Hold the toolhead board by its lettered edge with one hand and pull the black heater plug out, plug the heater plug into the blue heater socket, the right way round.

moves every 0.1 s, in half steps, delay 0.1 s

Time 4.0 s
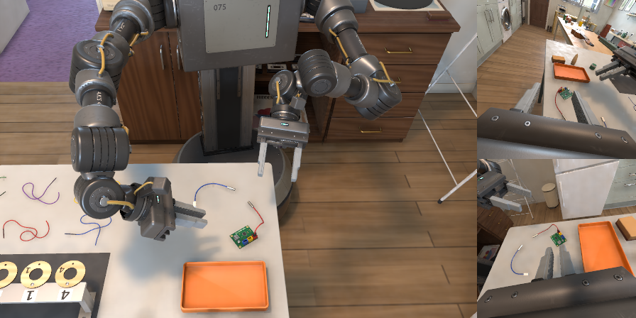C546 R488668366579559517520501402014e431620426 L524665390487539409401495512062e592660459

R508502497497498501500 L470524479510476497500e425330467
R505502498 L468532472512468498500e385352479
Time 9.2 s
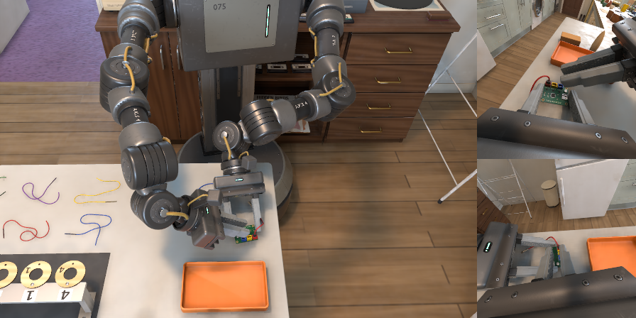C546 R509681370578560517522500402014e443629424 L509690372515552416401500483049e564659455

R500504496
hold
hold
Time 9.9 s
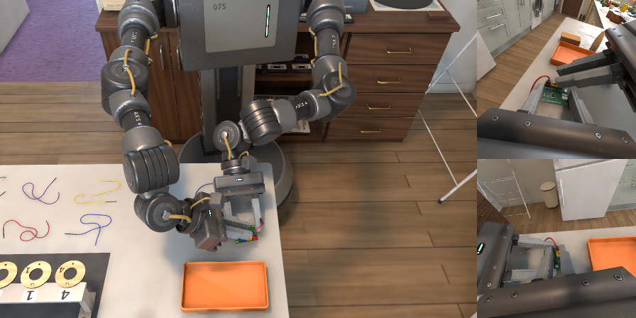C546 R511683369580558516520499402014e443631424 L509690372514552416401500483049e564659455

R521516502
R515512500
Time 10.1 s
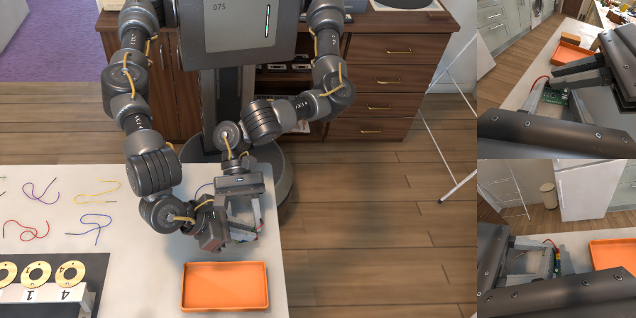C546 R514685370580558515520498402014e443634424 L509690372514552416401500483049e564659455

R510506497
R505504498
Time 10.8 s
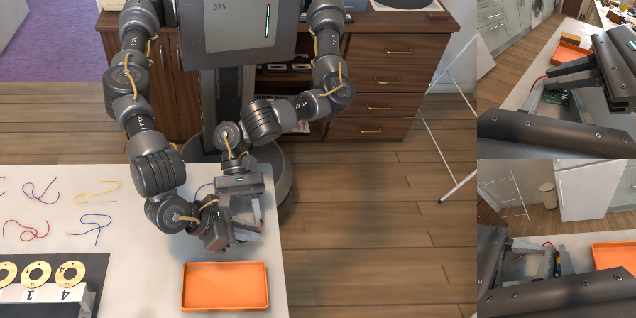C546 R515686370580558515520498402014e444634424 L509690372514552416401500483049e564659455

hold
hold
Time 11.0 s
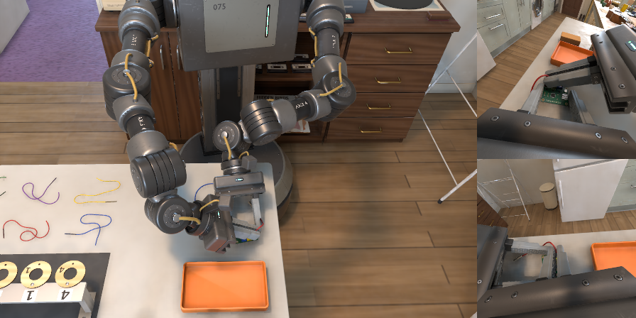C546 R515686370580558515520498402005e444634424 L509690372514552416401500483049e564659455

hold
hold
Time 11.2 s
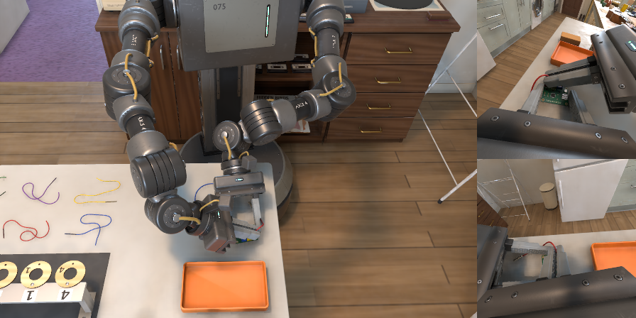C546 R515686370580558515520498402004e444634424 L509690372514552416401500483049e564659455

hold
hold
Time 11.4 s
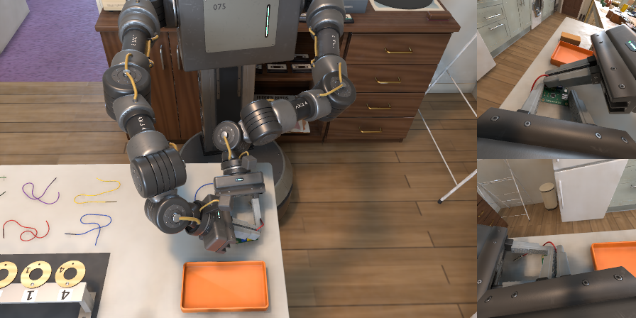C546 R515686370580558515520498402004e444634424 L509690372514552416401500483049e564659455

R499500497
R499498497
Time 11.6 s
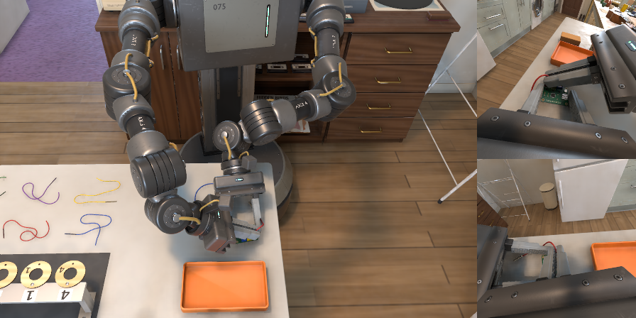C546 R515686370580558515520498402004e444634424 L509690372514552416401500483049e564659455

R499496497
hold
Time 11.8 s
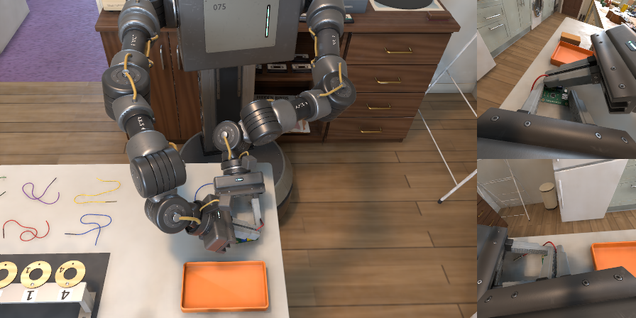C546 R515686370580558515520498402004e444634424 L509690372514552416401500483049e564659455

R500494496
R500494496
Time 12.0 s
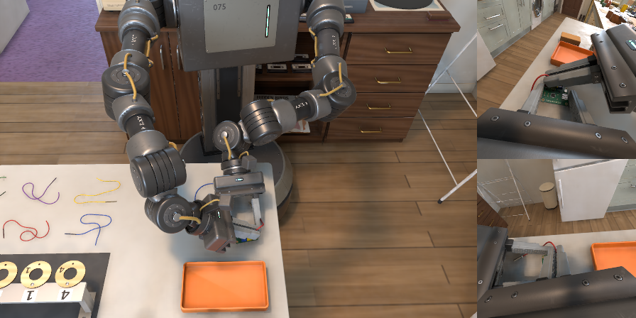C546 R515686370580558515520498402004e444634424 L509690372514552416401500483049e564659455

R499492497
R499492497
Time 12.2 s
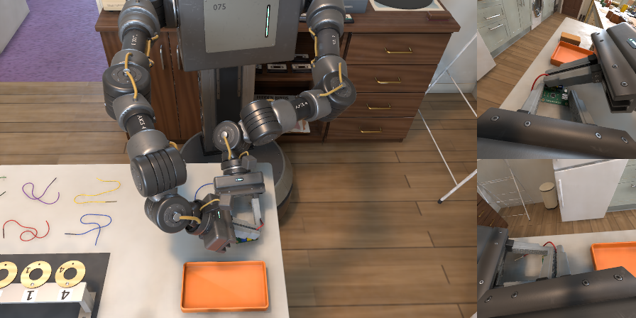C546 R515685370580559515520499402004e444634424 L509690372514552416401500483049e564659455

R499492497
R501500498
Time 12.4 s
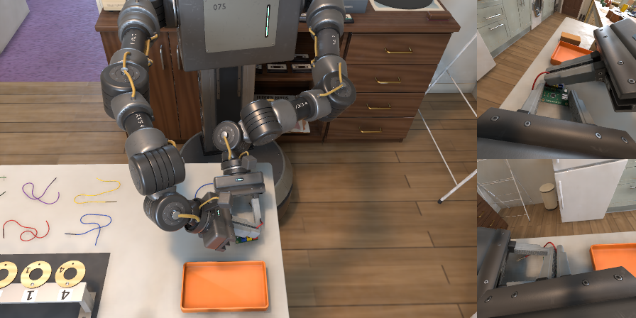C546 R515684370580558515520498402005e443633424 L509690372514552416401500483049e564659455

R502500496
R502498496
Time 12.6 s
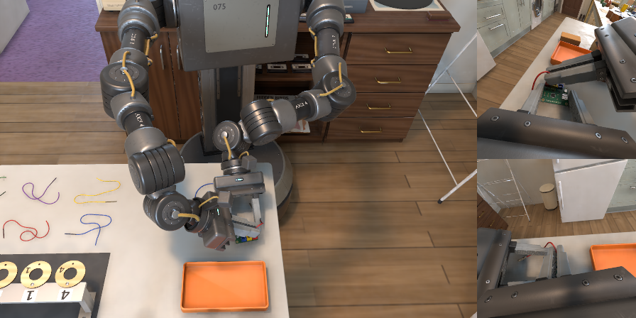C546 R515683370580558515520498402005e443633424 L509690372514552416401500483049e564659455

hold
hold
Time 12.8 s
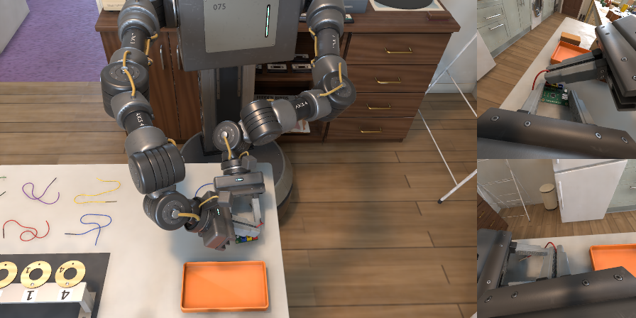C546 R515683370580558515520498402004e444632424 L509690372514552416401500483049e564659455

hold
hold
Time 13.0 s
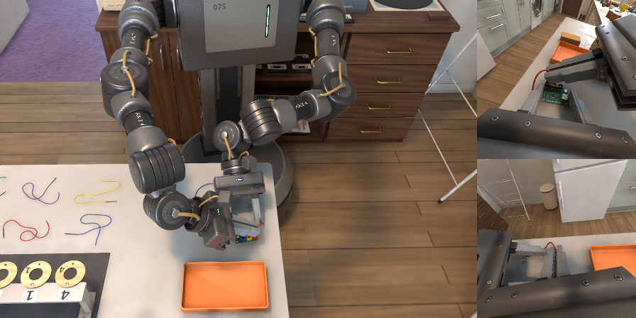C546 R515683370580558515520498402004e444632424 L509690372514552416401500483049e564659455

hold
hold
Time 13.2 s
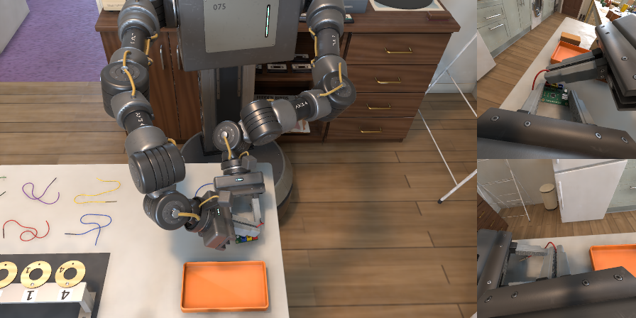C546 R515683370580558515520498402004e444632424 L509690372514552416401500483049e564659455

R501504498
hold
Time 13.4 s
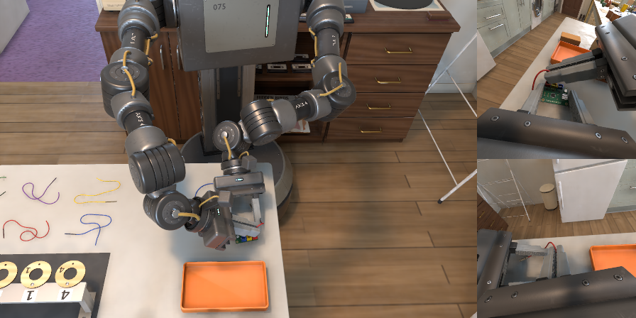C546 R515683370580558515520498402004e443633424 L509690372514552416401500483049e564659455

hold
hold
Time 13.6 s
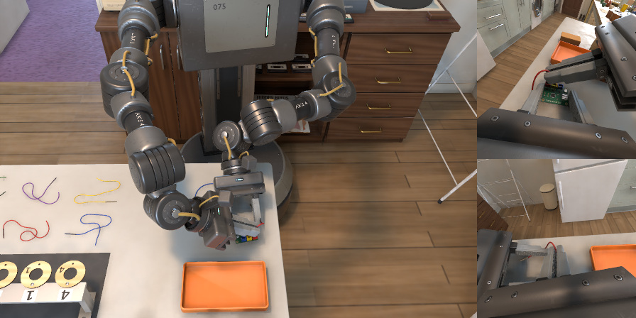C546 R515683370580558515520498402004e443633424 L509690372514552416401500483049e564659455

hold
hold
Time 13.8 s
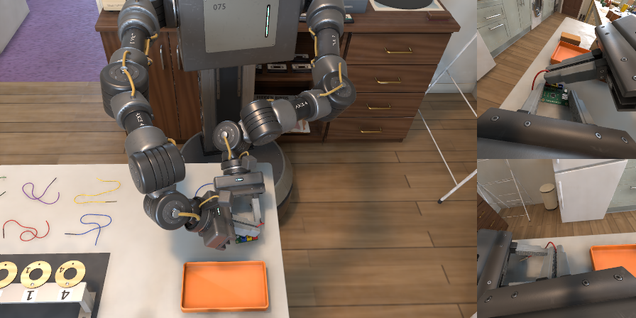C546 R515683370580558515520498402004e443633424 L509690372514552416401500483049e564659455

R490502494
R480502492
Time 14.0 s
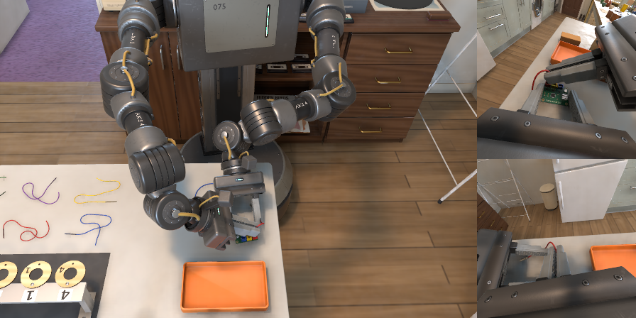C546 R515683370580558515520498402004e443633424 L509690372514552416401500483049e564659455

R471504490
R473506491
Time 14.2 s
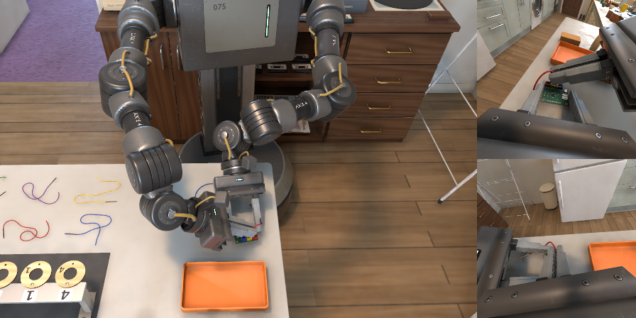C546 R512683369580558515520498402004e442632424 L509690372514552416401500483049e564659455

R479508494
R489506495
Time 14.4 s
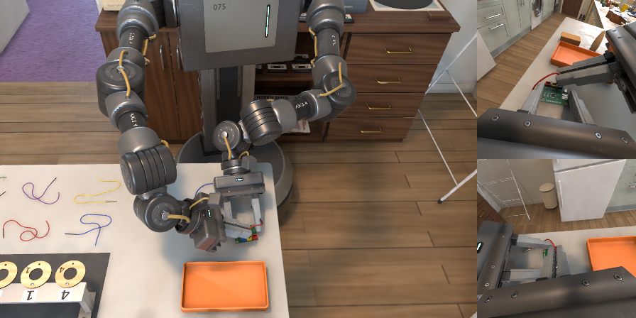C546 R509683369580558515520498402004e441632424 L509690372514552416401500483049e564659455

R495508496
hold
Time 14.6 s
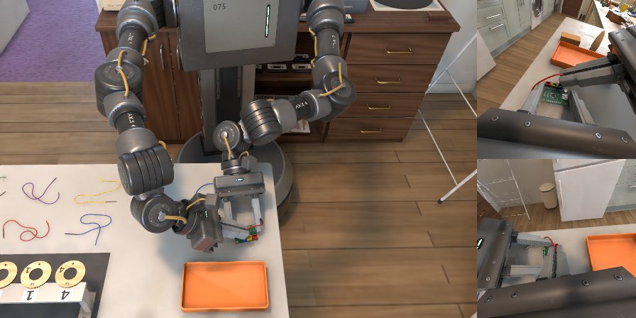C546 R509684369580558515520498402004e440632424 L509690372514552416401500483049e564659455

hold
hold
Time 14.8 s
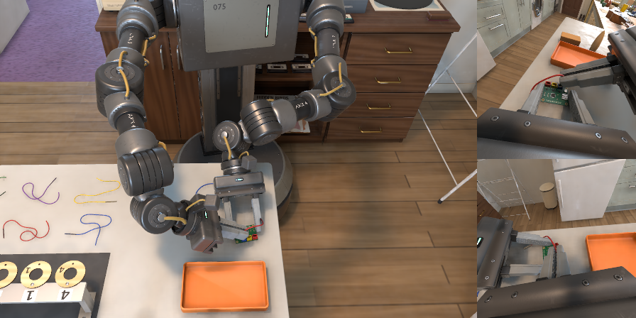C546 R509684369580558515520498402004e440633424 L509690372514552416401500483049e564659455

hold
R501506498e511502500
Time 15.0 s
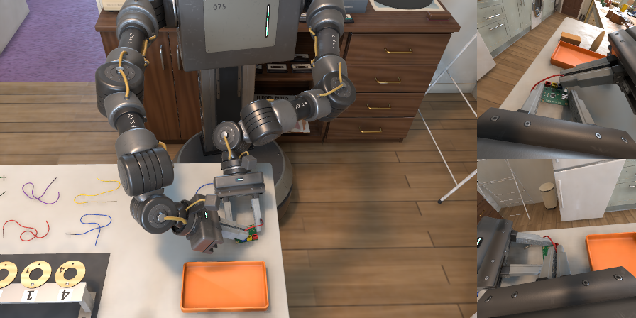C546 R509684369580558515520498402004e440633424 L509690372514552416401500483049e564659455

Re511502500
R503508499
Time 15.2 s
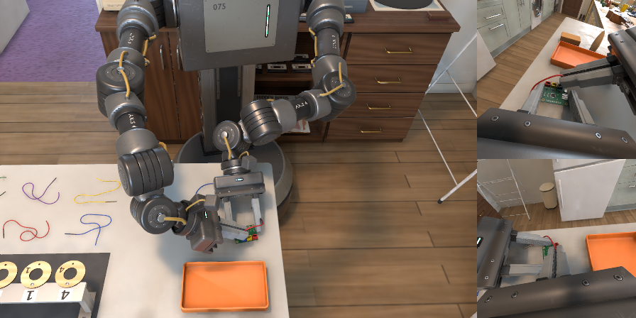C546 R509684369580558515520498402004e442633424 L509690372514552416401500483049e564659455

R502510496
R502514496
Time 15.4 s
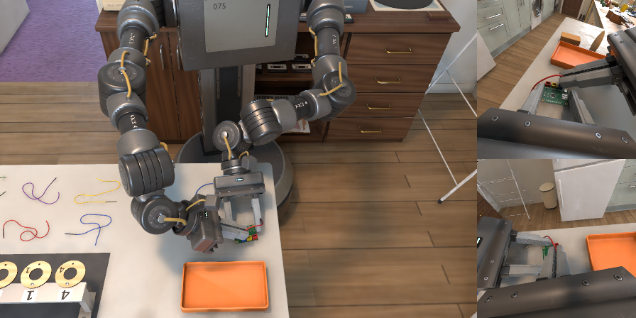C546 R509684369580558515520498402004e442633424 L509690372514552416401500483049e564659455

R500518496
R502520496
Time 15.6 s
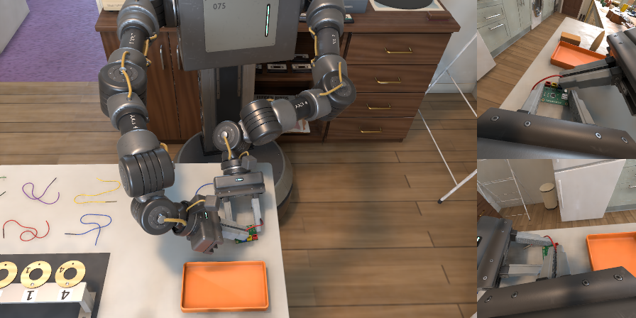C546 R509685369580557515520498402004e442633424 L509690372514552416401500483049e564659455

R502526496
R502526496 L500526500
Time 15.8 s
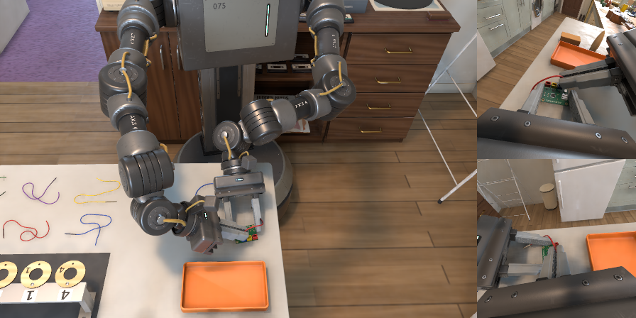C546 R509685369581557515520498402004e442634424 L509690372514552416401500483049e564659455

R502526496
R502524496
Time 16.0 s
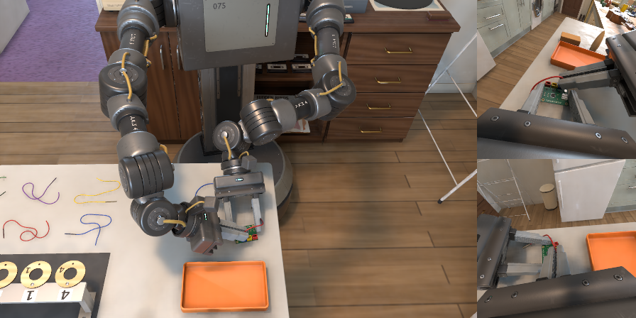C546 R509686369581557515520498402004e442634424 L509690372514552416401500483049e564659455

hold
hold
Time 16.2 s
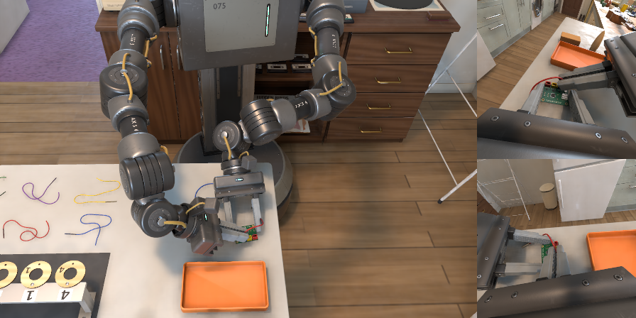C546 R509686369581557515520498402004e442634424 L509690372514552416401500483049e564659455

hold
R502518496
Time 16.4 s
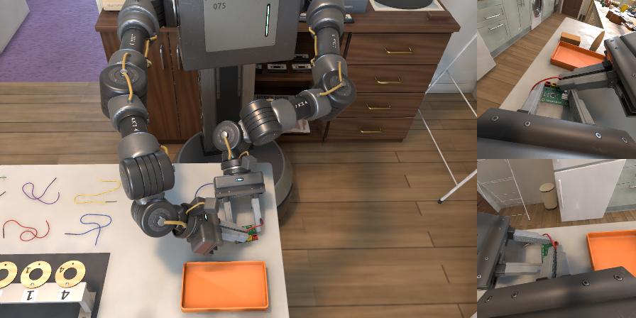C546 R509686369581557515520498402004e442634424 L509690372514552416401500483049e564659455

hold
R502512496
